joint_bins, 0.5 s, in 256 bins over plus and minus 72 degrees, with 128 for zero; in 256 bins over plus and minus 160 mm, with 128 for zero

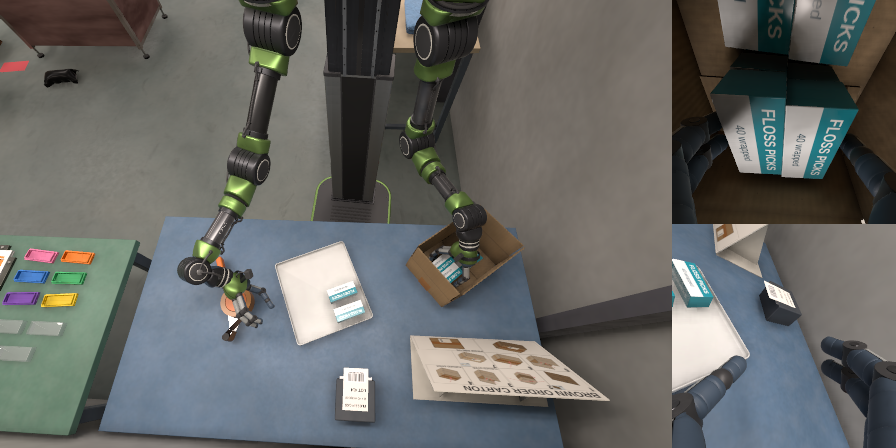R joints 15 41 47 -138 101 139, 750 -205 967, 55 75 -36, 70 -17 70, 68, tips 0 -44 146, 12 42 147, -12 42 147. L joints 27 -2 104 8 -58 -160, 515 374 854, 24 -27 -93, 75 66 0, 102, tips 0 60 145, 12 -59 147, -12 -59 146. Torso joints 663. Base. Camera 863 56 1910, -41 -8 -91, -12 99 -3

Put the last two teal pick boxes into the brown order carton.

128 128 128 128 128 128 139 128 128 128 128 128 128 128 128 128 128 130 138 127 116 130 208 128 128 128 128 128 128 128 128 128 128 128 128 128
